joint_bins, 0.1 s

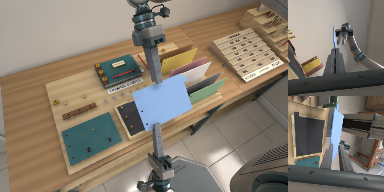R joints 96 3 -101 78 -46 92 -18, 468 87 270, -60 0 -80, -80 0 60, 18. L joints 18 42 -102 112 -117 -92 15, 353 141 150, 77 -27 58, -60 1 80, 2. Torso joints 790. Base. Camera 201 310 695, 45 -30 -84, -47 -88 6

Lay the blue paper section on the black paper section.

132 126 124 136 116 117 136 36 128 131 128 134 141 133 129 0 128 128 128 128
